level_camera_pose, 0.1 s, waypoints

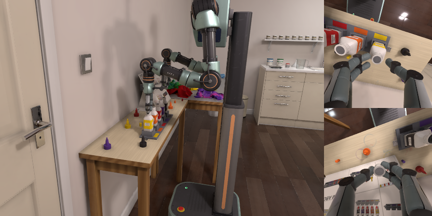R 37 336 1676, 0 100 0, -48 0 -88, 11, tips 0 -14 145, 12 14 146, -12 14 146. L -65 363 1189, 0 100 1, -2 1 -100, 34, tips 0 26 145, 12 -25 146, -12 -25 146. Base. Camera 513, 1 28 96, 100 -2 0
R509584669500600500452500412011t500500500i500500500m500500500 L484591547500600501498501400034t500500500i500500500m500500500 B500500500

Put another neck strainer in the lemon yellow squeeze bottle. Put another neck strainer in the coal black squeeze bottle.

R509584669500600500451500413000t500508497i500493497m500494498 L484584547499600500498500400034t500501500
